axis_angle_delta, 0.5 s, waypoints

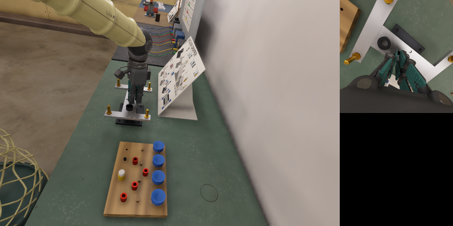R 775 22 957, -2 1 -100, -26 96 1, 8. Camera 762 -584 1390, 21 75 -62, 98 -13 17

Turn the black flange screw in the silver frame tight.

position: 0.0 -0.9 0.1; rotation: -0.03 0.00 -1.00 35.5; gripper: 0.0
